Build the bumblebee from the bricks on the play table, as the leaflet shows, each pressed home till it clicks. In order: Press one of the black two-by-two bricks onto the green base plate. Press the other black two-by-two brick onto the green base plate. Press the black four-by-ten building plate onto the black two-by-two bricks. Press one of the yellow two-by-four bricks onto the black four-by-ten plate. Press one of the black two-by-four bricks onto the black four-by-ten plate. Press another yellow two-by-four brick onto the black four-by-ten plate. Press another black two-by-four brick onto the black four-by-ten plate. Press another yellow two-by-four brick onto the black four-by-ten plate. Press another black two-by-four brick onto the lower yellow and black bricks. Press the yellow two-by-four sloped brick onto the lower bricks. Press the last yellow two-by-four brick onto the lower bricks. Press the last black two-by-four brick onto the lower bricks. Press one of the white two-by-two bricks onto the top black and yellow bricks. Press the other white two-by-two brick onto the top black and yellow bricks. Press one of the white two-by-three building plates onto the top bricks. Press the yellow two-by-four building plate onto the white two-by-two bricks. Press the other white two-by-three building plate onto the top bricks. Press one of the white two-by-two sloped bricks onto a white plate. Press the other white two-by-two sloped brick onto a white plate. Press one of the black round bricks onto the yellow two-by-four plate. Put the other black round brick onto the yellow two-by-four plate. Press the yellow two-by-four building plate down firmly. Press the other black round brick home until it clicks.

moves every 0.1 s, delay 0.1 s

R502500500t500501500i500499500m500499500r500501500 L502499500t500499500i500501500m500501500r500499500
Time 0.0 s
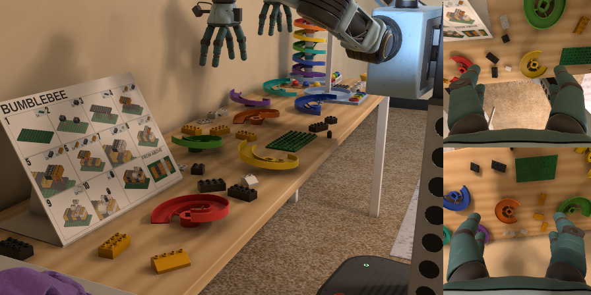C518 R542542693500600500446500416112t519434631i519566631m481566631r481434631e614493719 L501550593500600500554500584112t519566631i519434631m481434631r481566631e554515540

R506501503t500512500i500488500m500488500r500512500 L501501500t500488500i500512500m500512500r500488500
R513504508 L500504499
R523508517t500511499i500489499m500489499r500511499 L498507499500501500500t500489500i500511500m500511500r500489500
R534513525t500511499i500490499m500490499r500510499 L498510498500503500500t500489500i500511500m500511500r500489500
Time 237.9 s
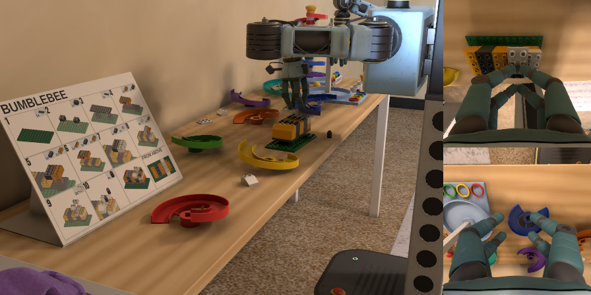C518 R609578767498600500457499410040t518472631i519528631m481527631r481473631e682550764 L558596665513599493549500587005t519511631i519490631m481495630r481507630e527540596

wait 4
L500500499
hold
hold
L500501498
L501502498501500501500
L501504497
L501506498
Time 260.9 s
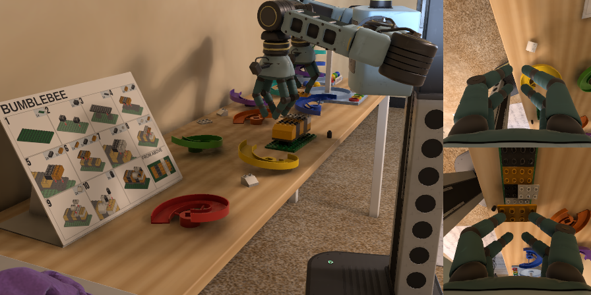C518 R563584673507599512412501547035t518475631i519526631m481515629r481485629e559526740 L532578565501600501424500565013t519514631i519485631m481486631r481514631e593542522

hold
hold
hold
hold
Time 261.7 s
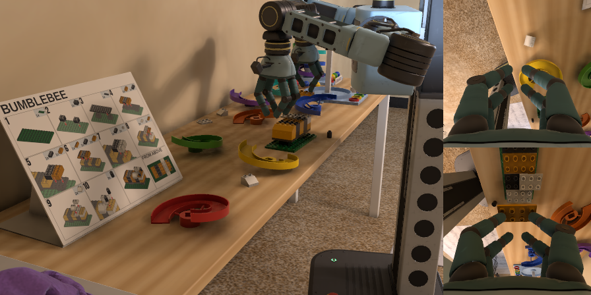C518 R565584676508599513412501548035t518475631i519526631m481515629r481485629e564525745 L533578568501600502424500565013t519514631i519485631m481486631r481514631e593542526

hold
hold
R499508501
R498516501
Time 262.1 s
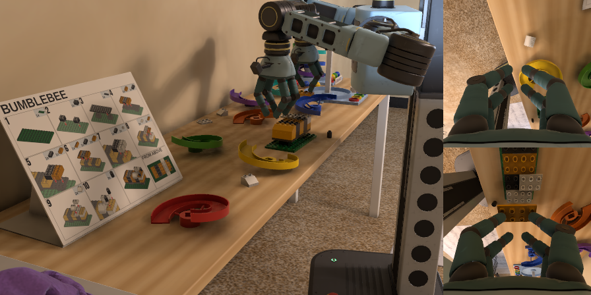C518 R565584676508599513412501548035t518475631i519526631m481515629r481485629e564525745 L532578568501600502424500565013t519514631i519485631m481486631r481514631e593542526

R497524501500500501500
R499527501
R500523501t500507498i500488497m500499499r500501499
R501517501t500509498i500486496m500497499r500503499
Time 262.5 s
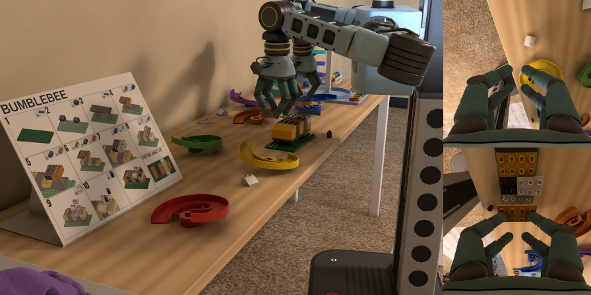C518 R564593676507599513412500548035t518475631i519526631m481515629r481485629e563529745 L532578568501600502424500565013t519514631i519485631m481486631r481514631e593542526

R501509501t500510497i500484495m500495498r500505498
Rt500507498i500489497m500501500r500499500
Rr500498501
Rm500503501
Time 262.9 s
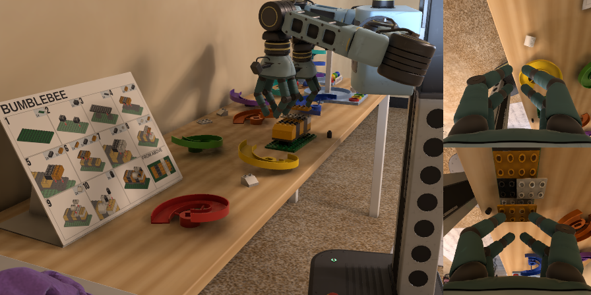C518 R564596676507599513412500548035t518475631i519526631m481513628r481488628e562531744 L532578568501600502424500565013t519514631i519485631m481486631r481514631e593542526

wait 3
R501501501
R502503501
R502506501499501501500
R501508500
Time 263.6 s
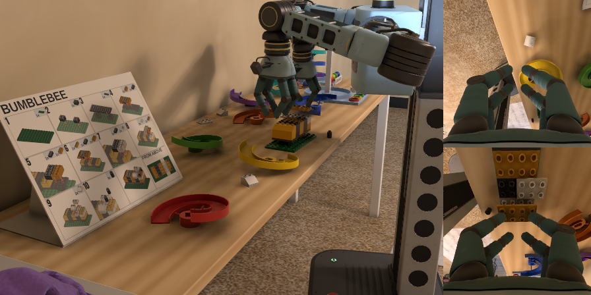C518 R564596676507599513412500548035t518475631i519526631m481515629r481486629e562531744 L532578568501600502424500565013t519514631i519485631m481486631r481514631e593542526

R501509500
R501509500
R500506499
R500503498
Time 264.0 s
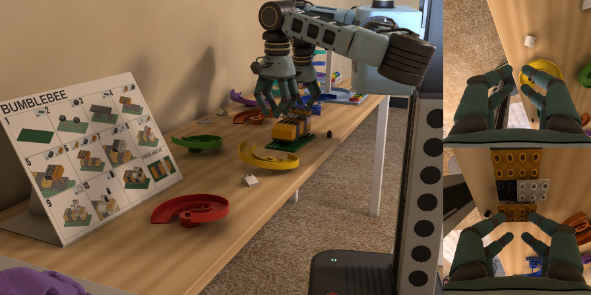C518 R564600676507599512413500549035t518475631i519526631m481515629r481486629e562533745 L532578568501600502424500565013t519514631i519485631m481486631r481514631e593542526

R500502499
R500503500t500506499
R501504501t500504499i500492498m500503501r500496501
R501505501t500501500i500498499m500508502r500491502
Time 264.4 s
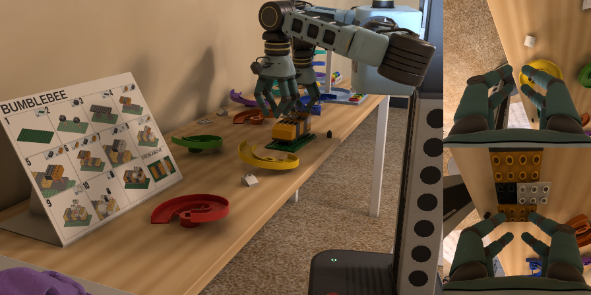C518 R564601675506599512413500549035t518475631i519526631m481515629r481486629e562534744 L532578568501600502424500565013t519514631i519485631m481486631r481514631e593542526

R501507500t500498500i500501500m500512502r500488502
R501509501i500502501r500490502
R501510501t500497501i500502501m500506501
R501511501
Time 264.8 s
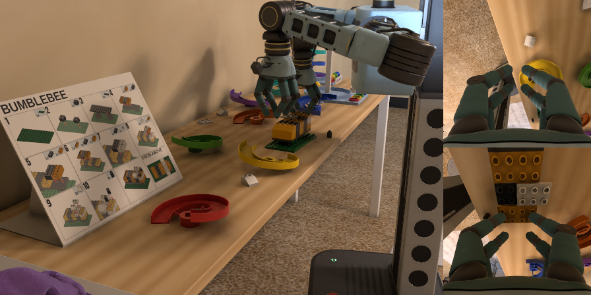C518 R564602675506599512413500549035t518475630i519526630m481525631r481476631e562534744 L533578568501600502424500565013t519514631i519485631m481486631r481514631e593542526

R501512501
R501513501t501496502i500502501
R501513501
R500513501t501495502i500502502
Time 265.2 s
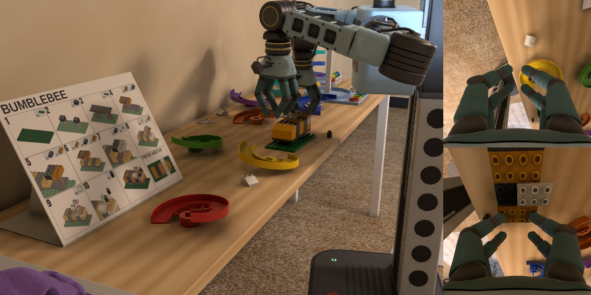C518 R564602675505599510413500549035t518475630i519526630m481527631r481473631e562535745 L533578568501600502424499565013t519514631i519485631m481486631r481514631e593542526

Rt501494502i500502502
hold
Rt501494503
R500511500t501493503i500503503
R500500500
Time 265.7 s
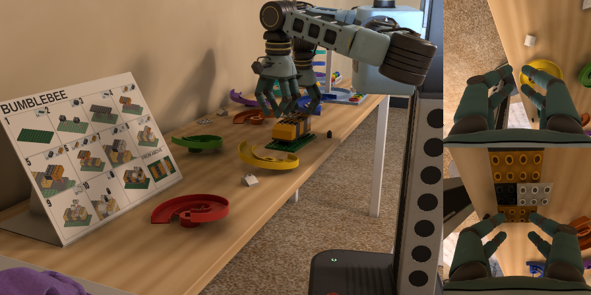C518 R564602675505599510413500549035t518475630i519526630m481527631r481473631e562535745 L533578568501600502424499565013t519514631i519485631m481486631r481514631e593542526

R500487500i500504503
R499474501503503499500t501493502
R497463502502507499500t500507500i500493500m500494500r500507500
R488463508501516500500t500516499i500484499m500488500r500513500e508480506
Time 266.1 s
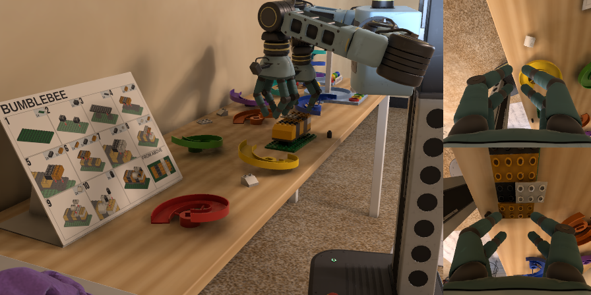C518 R563598675506599511413500550045t519468633i519529633m481527631r481473631e562533745 L532578568501600502424500565013t519514631i519485631m481486631r481514631e593542526

R478468513501525499500t499517498i500484498m500488500r500513500
R470478517501534499500t499510499m500495500r500506500
R468488518501539499500t500506499m500495500r500504500
R468496518501541500500t500506498i500491497m500492498r500508497
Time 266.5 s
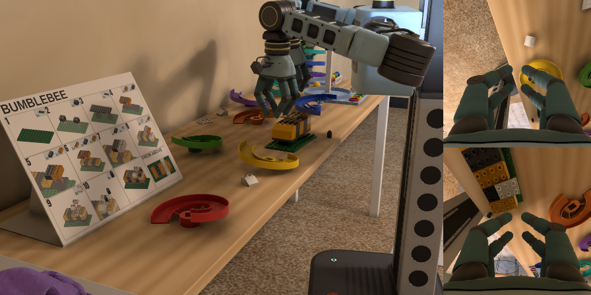C518 R556587678510599510430500571013t518485632i519514632m481516631r481485631e565527748 L533578568501600502424500565013t519514631i519485631m481486631r481514631e593542526

R469499517501542500500t500501500i500499500m500497500r500502500
R470500517501541500500
R471501517501541499500i500503501r500498501
R471502517500541500500e505500506
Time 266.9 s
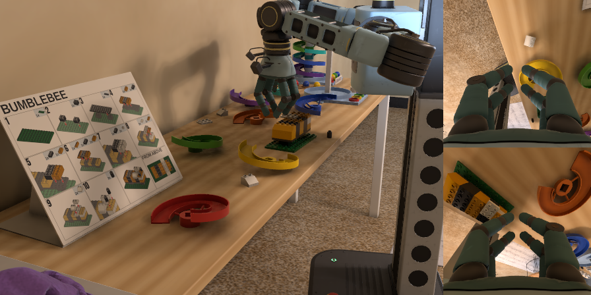C518 R543586685516599503481500598007t518488631i519511631m481512631r481488631e568528752 L532578568501600502424500565013t519514631i519485631m481486631r481514631e593542526

R471503517500541500500e505499506
R471503517500542500500
R471504516500541500500
R471504516500541500500
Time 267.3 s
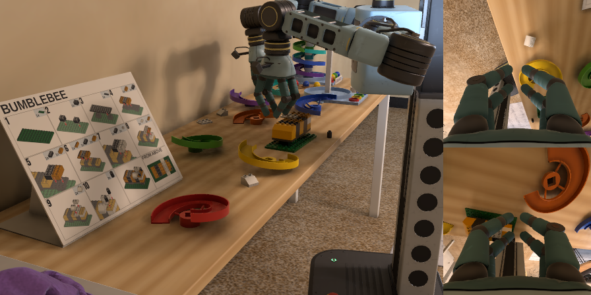C518 R532587690517598495532500595009t518487631i519512631m481513631r481488631e570528754 L532578568501600502424500565013t519514631i519485631m481486631r481514631e594542526

R472504517500541500500
R472505517500541500500
R472505516499542500500
R472505516499542500500
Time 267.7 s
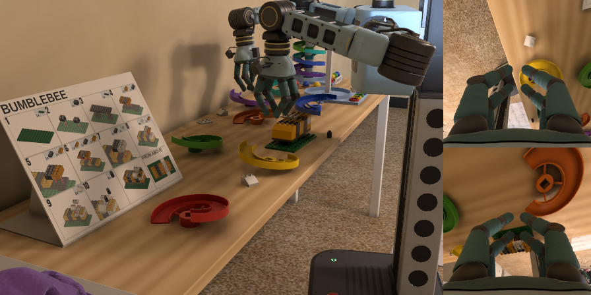C518 R522588696513598487575499567009t518487631i519512631m481513631r481487631e570530755 L532578568501600502424500565013t519514631i519485631m481486631r481514631e594542526

R472504516499542500500
R472505516500541501500e499500499
R472506516500541501500e499497498
R472506516500541501500
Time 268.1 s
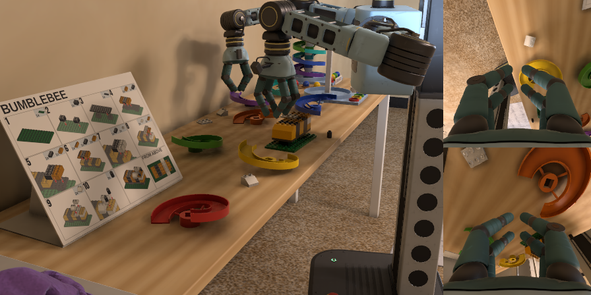C518 R511590701505598481598499521009t518487631i519512631m481513631r481487631e571531756 L532578568501600502424500565013t519514631i519485631m481486631r481514631e594542526

R472505516499541501500
R472506516499542501500
R472507516499542501500
R470508516499541501500
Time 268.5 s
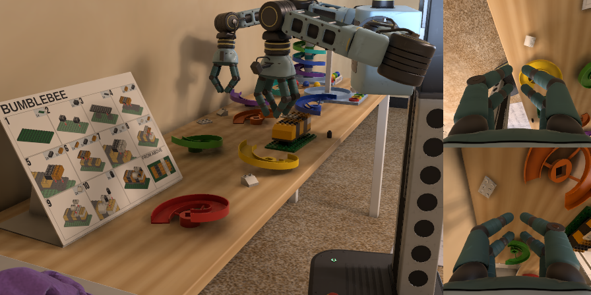C518 R501592706496598480597499476009t518487631i519512631m481513631r481487631e570530755 L532578568501600502424500565013t519514631i519485631m481486631r481514631e594542526

R469509517500540501500
R466514518500537501500
R466519518500531501500
R473525514500522501500
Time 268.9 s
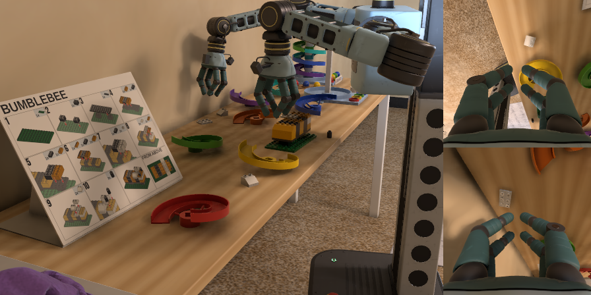C518 R488597712486598485570499429009t518487631i519512631m481513631r481487631e566532751 L532578568501600502424500565013t519514631i519485631m481486631r481514631e594542526

R483528510500513501500
R493525505
R498520502
R501511501
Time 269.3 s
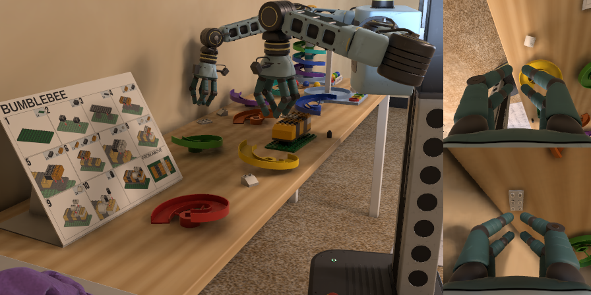C518 R481606715483598487558499418009t518487631i519512631m481513631r481487631e562537746 L532578568501600502424500565013t519514631i519485631m481486631r481514631e594542526

hold
hold
hold
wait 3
R501507501
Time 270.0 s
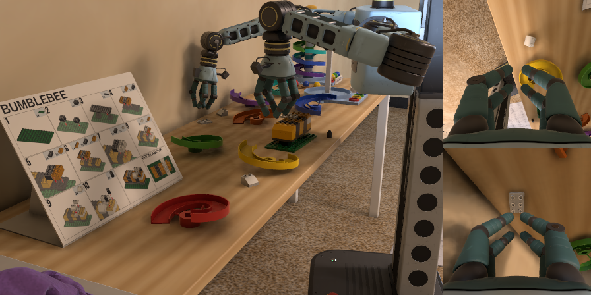C518 R481608715483598487558499419009t518487631i519512631m481513631r481487631e562538746 L532578568501600502424500565013t519514631i519485631m481486631r481514631e594542526

R502514502501500500500
R503520502502500499500
R503522502
R502519501
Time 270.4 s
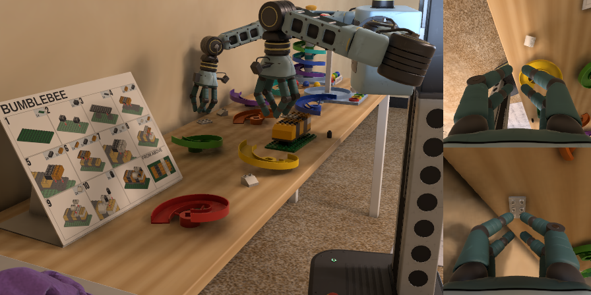C518 R482613716484598489558500419009t518487631i519512631m481513631r481487631e562540745 L532578568501600502424500565013t519514631i519485631m481486631r481514631e594542526

R502516501
R502511501
R502507501
hold
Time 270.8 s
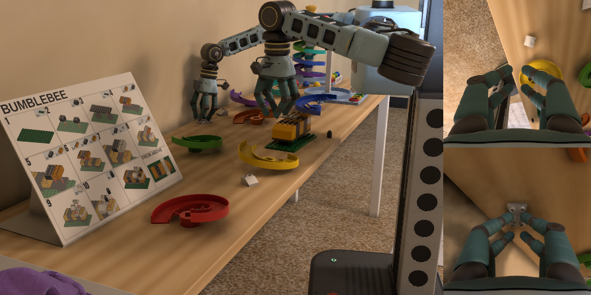C518 R482619716484598489558500419009t518487631i519512631m481513631r481487631e561543744 L532578568501600502424500565013t519514631i519485631m481486631r481514631e594542526

R501501500
Rt500506500i500495500m500495500r500505500
hold
Rt500506500i500499500m500495500r500505500
Rt500501499i500500499m500495500r500506500
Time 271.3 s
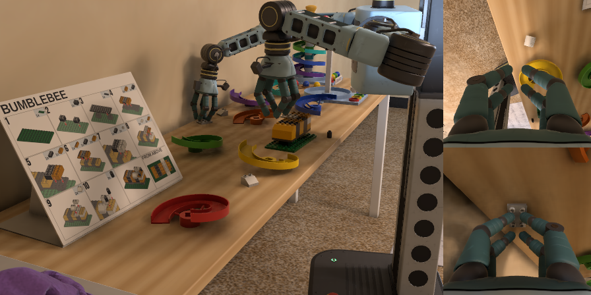C518 R482619716484598489558501419007t518489632i519512632m481511631r481489631e561543744 L533578568501600502424500565013t519514631i519485631m481486631r481514631e594542526

Rt500506497i500493497m500496498r500505498
Rt500511495i500484493m500489494r500511494
Rt500516492i500477489m500482489r500518489
Rt500517492i500476488m500482489r500518489
hold
Rm500483490
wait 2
R501495500
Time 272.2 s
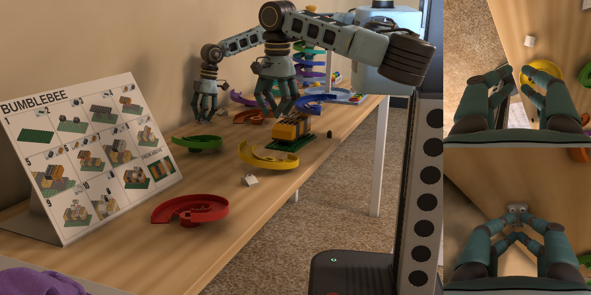C518 R482619716484598489558501419006t518490632i519512631m481506630r481495630e561544744 L532578568501600502424500565013t519514631i519485631m481486631r481514631e594542526

R501486500
R502474500500498500500t500514493i500479490m500486492r500514492
R505465498500496500500t500509496i500485494m500491496r500508496
R513459492500491500500
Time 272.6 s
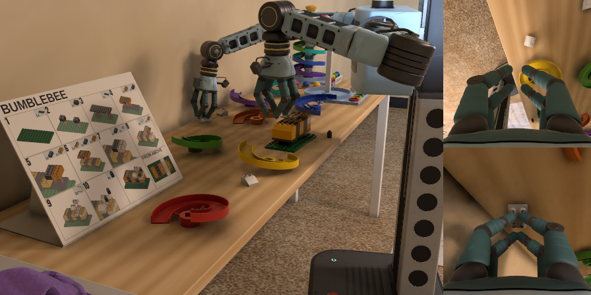C518 R482615716484598489559500419005t518491631i519512631m481506630r481495630e562541745 L532578568501600502424500565013t519514631i519485631m481486631r481514631e594542526

R523457485500485500500t500510496i500484493r500510495e511475514
R536461476500475499500t500511495i500482492m500488494r500512494e515476517
R546468470500466499500t500513494i500480491m500486493r500514493e515481517
R552475465500461498500t500514493i500478489m500484491r500516491e515485515
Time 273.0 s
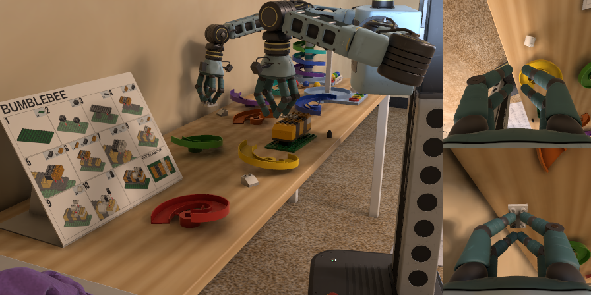C518 R489601711486598487571501430005t518491631i519512632m481506630r481494630e565533750 L532578568501600502424500565013t519514631i519485631m481486631r481514631e594542526

R554479464501459498500t500515493i500476488m500482490r500518490
R555482463501458498500
R555484462500457499500
R555486462500457499500
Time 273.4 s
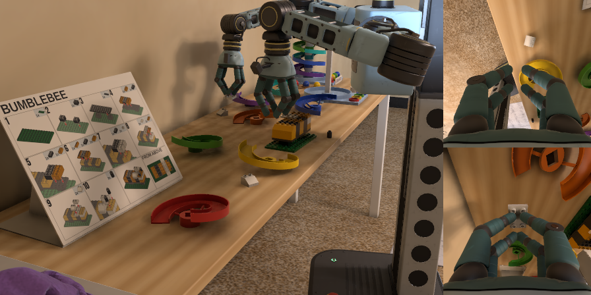C518 R508592699494599484596501472005t518491631i519512632m481505630r481495630e570528755 L532578568501600502424500565013t519514631i519485631m481486631r481514631e594542526

R556487462500457499500
R556488462501458499500
R556489461501458499500
R556491461501458499500e490492486
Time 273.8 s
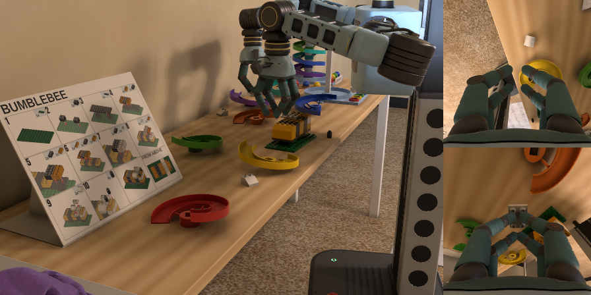C518 R527588685503599484597501523005t518491631i519512632m481505630r481495630e571526755 L532578568501600502424500565013t519514631i519485631m481486631r481514631e594542526

R556492461500458499500
R557494461500459499500
R557497461500462499500
R552504464500469499500
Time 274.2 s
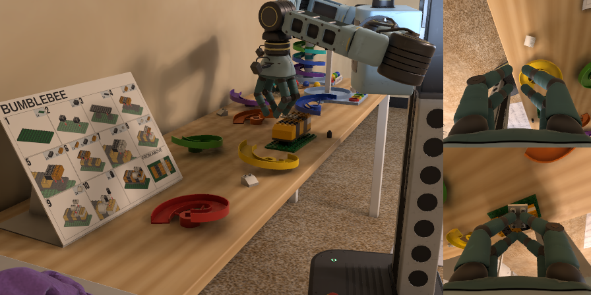C518 R547585672510599489574500568005t518491631i519512632m481505630r481495630e568523749 L532578568501600502424500565013t519514631i519485631m481486631r481514631e594542526

R545513470500478500500
R531522480500487500500
R518528489499493499500
R508526496
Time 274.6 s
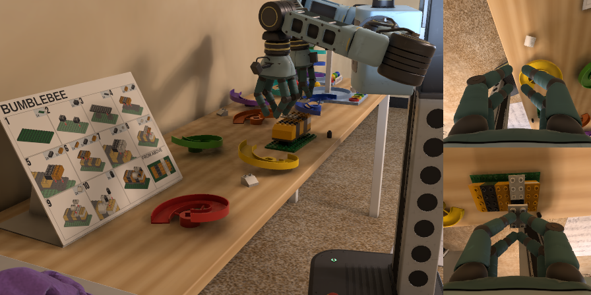C518 R563588661512599494549499587005t518491631i519512632m481505630r481495630e562523740 L532578568501600502424500565013t519514631i519485631m481486631r481514631e593542526

R503520499e497506497
R502511500e499501498
Re500499499
hold
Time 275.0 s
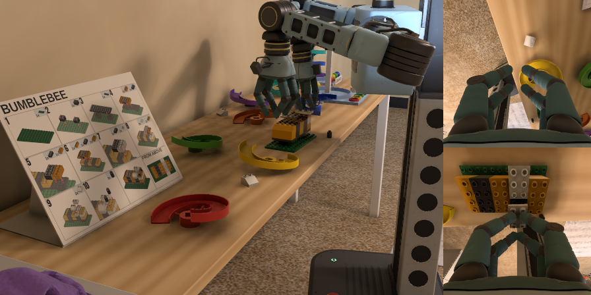C518 R565596660514599493547500588005t518491631i519512632m481505630r481495630e560526738 L532578568501600502424500565013t519514631i519485631m481486631r481514631e593542526

hold
hold
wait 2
R501501501500501500500
R500502501500501499500
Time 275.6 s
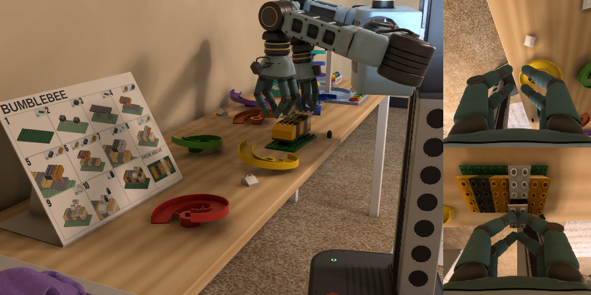C518 R565596660513599493547500588005t518491631i519512632m481505630r481495630e560526738 L532578568501600502424500565013t519514631i519485631m481486631r481514631e593542526

R500504500500501498500
R500505500
R500507501
R500508502
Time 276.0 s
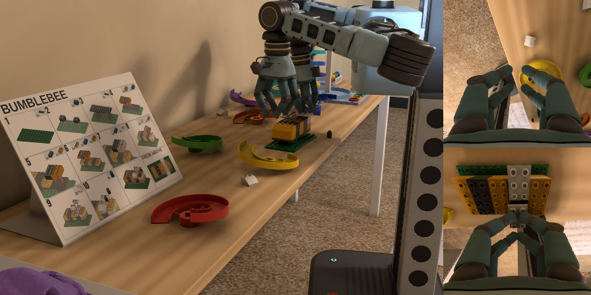C518 R565598659515599493548499588005t518491631i519512632m481505630r481495630e560527738 L532578568501600502424500565013t519514631i519485631m481486631r481514631e593542526

R500507503
R500504504
R501502504
R501502502
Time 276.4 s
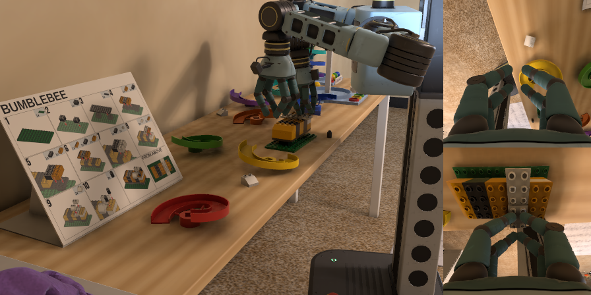C518 R564600660515599493548499588005t518491631i519512632m481505630r481495630e560528738 L532578568501600502424500565013t519514631i519485631m481486631r481514631e593542526

R501503501
R501505501
R501506501
R501507500
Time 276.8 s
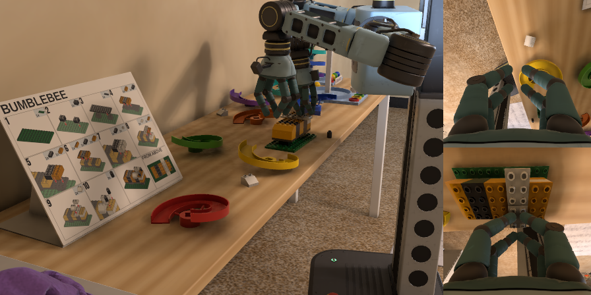C518 R564601661515599493548499588005t518491631i519512632m481505630r481495630e560529739 L533578568501600502424500565013t519514631i519485631m481486631r481514631e593542526

R502507500
R502508500
R502508501500500499500
hold
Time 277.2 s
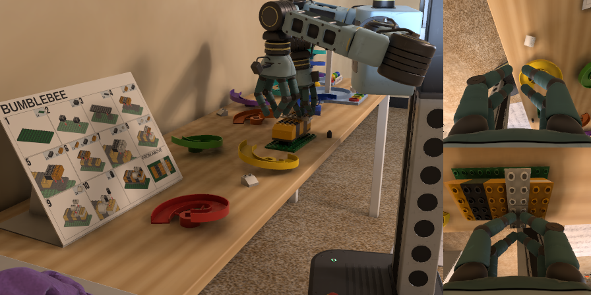C518 R564601660514599493548499588005t518491631i519512632m481505630r481495630e560529738 L533578568501600502424500565013t519514631i519485631m481486631r481514631e593542526

hold
R501502501
R501497500m500483491r500517490
R501496500t500510495i500482492m500489494r500511494
Rt500501499i500493497m500500499r500500499
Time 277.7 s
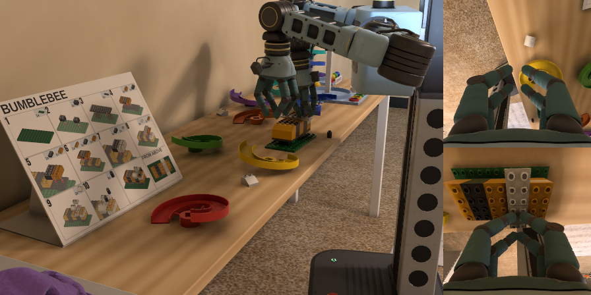C518 R564601660515599494548498588005t518491631i519512632m481505630r481495630e560529738 L532578568501600502424500565013t519514631i519485631m481486631r481514631e593542526

Rt500495500i500501499m500508501r500492501
Rt500494500i500503499m500508501r500492501
hold
Rt500498500
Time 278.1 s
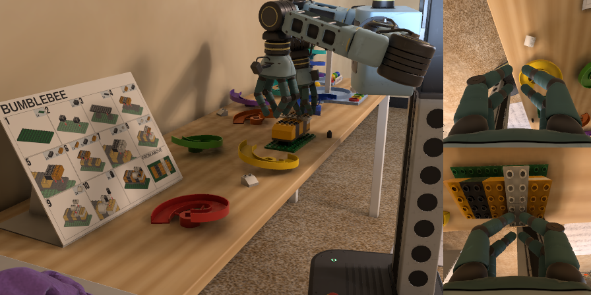C518 R564601660516599493548498587008t518487631i519512631m481511630r481489631e560529738 L533578568501600502424500565013t519514631i519485631m481486631r481514631e593542526

R501500501i500501500
R501499501r500499500 L501500501500501500500t500506500i500494500m500494500r500506500
R501493501 L498505500500504500500t500516500i500485500m500484500r500516500
R501485501 L495511499500509500500t500514500
